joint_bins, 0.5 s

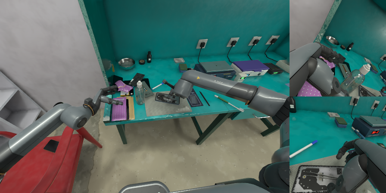R joints 46 67 -57 100 -145 63 -74, 618 -242 68, 26 24 -94, 71 -70 2, 39, tips 17 8 118, 27 82 116, 6 44 74, -13 40 66. L joints 11 58 -28 112 -132 16 -95, 553 84 164, 28 -89 -37, -95 -30 0, 96, tips 16 11 122, 29 -105 124, 6 -105 124, -18 -105 121. Torso joints 616. Camera 129 -9 618, 66 -8 -75, -12 -99 0

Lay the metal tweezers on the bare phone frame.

117 199 130 193 114 109 111 107 128 129 126 128 130 129 128 128 128 128 128 128 128 128 128 128 128 128 128 255 128 128 128 128 128 128 128 128 128 128 128 128 128
